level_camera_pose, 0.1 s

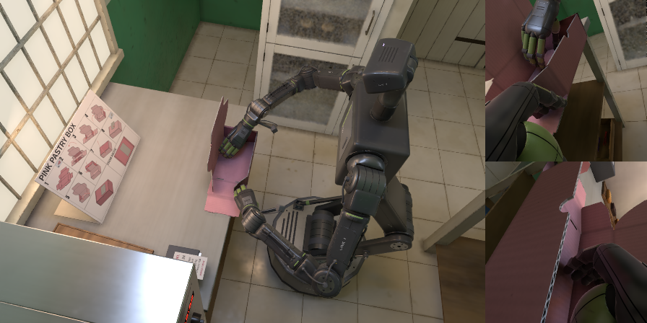R 5 1267 930, -45 88 14, -37 -4 -93, 71, tips 14 4 124, 21 90 125, 4 89 125, -13 89 122, -27 91 108. L 89 1273 671, 11 96 27, 32 22 -92, 96, tips 15 12 123, 21 -101 126, 4 -107 125, -13 -107 122, -28 -105 102. Base. Camera 2075, 4 83 56, 100 -4 0
R501817483455588514463496407071t500500500i500500500m500500500r500500500l500500500 L522818418511596527532522408096t500500500i500500500m500500500r500500500l500500500 B500500500

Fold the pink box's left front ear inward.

R502819483456589513462495408066t515503500 L515816422510598516520514403096t500500499i500496498
